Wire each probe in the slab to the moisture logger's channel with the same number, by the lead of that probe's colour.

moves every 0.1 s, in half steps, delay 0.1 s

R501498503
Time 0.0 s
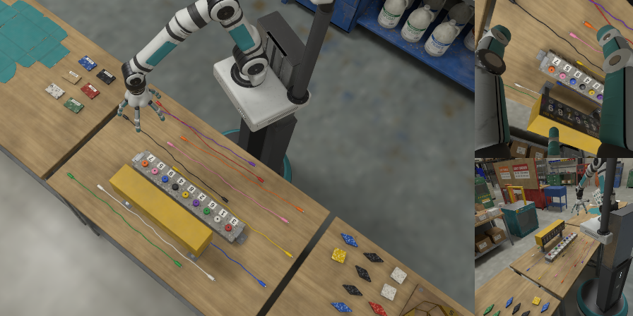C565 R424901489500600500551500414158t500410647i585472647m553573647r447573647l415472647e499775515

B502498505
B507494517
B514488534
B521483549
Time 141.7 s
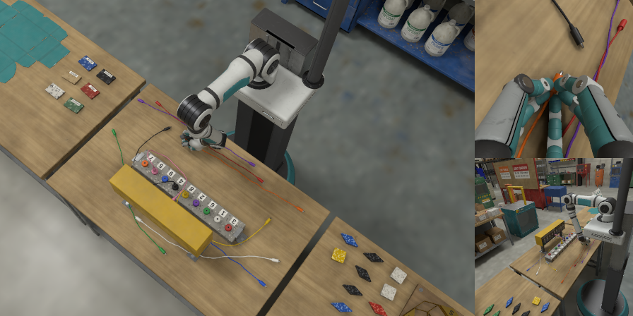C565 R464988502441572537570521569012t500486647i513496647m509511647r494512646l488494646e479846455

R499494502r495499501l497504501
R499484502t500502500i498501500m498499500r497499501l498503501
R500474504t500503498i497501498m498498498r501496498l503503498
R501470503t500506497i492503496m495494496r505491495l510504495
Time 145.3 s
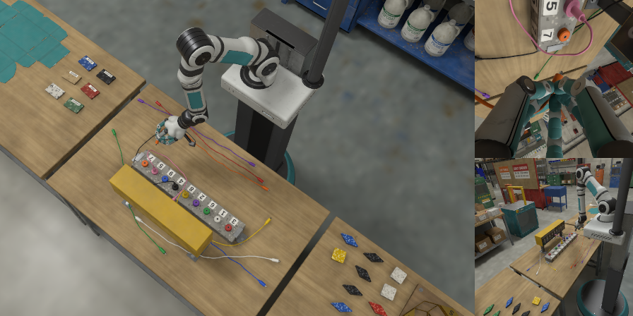C565 R438943480433574491426433495006t500490645i509497645m506508645r495511647l489494647e480795485

R478486482535446511500
R476486481535446511500
R476486481534446513500
R476488481533446515500
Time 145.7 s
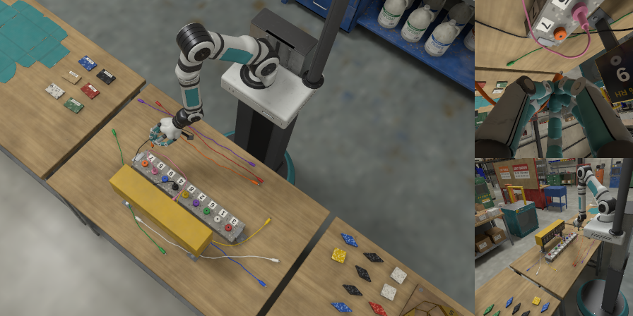C565 R433941475433572483442435451006t500490645i509497645m506508645r495511647l489494647e480794488

R476488481535448516500
R474490480535448516500
R472494477534448518500
R471500478534450518500
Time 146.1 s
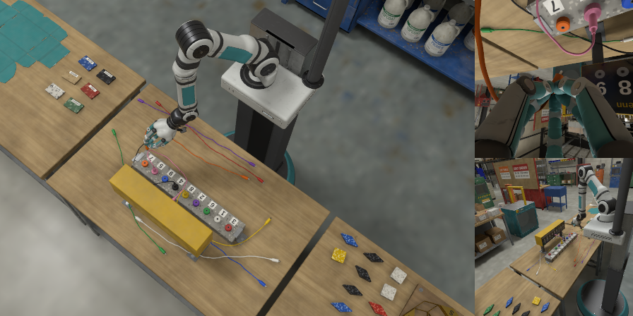C565 R427939470433570475475447419006t500490645i509497645m506508645r494511647l489494647e479793491

R478514482537450517500
R484532488536450514500
R491554492532458509500
R495568497523470504500
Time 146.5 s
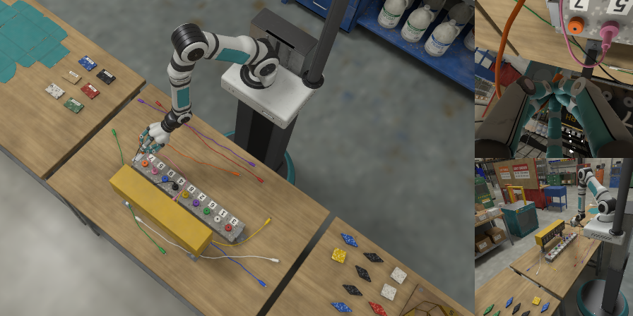C565 R423944466436570469512470405006t500490645i509497645m506508645r494511647l489494647e475797491

R498564499513484501500
R500552500505494499500
R502534501502498497500
R502520501
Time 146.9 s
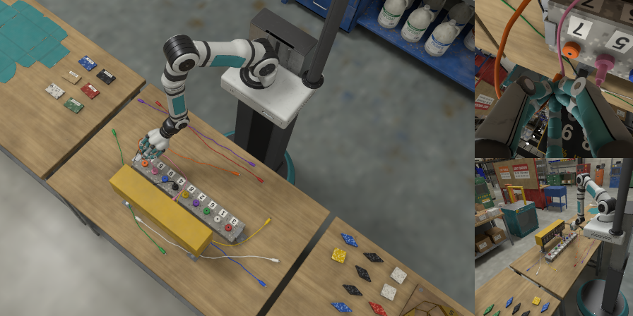C565 R422957465439573469523478405006t500490645i509497645m506508645r494511647l489494647e468809489

R500508500
hold
hold
hold
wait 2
